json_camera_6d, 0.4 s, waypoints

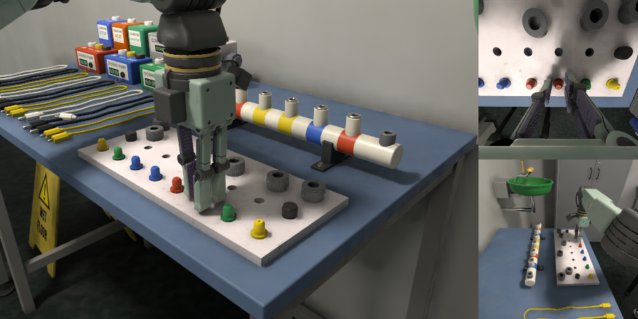R -49 35 542, 2 90 43, 71 29 -64, 23. Base. Camera 1099, -2 -90 -43
{"arm": {"position": [-0.049, 0.035, 0.542], "rotation": [0.700, -0.316, 0.640, 0.714, 0.291, -0.637], "gripper": 0.023}, "base": [0.000, 0.000, 0.000]}

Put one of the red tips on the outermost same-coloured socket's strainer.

{"arm": {"position": [-0.049, 0.035, 0.542], "rotation": [0.701, -0.316, 0.640, 0.713, 0.291, -0.638], "gripper": 0.009}, "base": [0.000, 0.000, 0.000]}
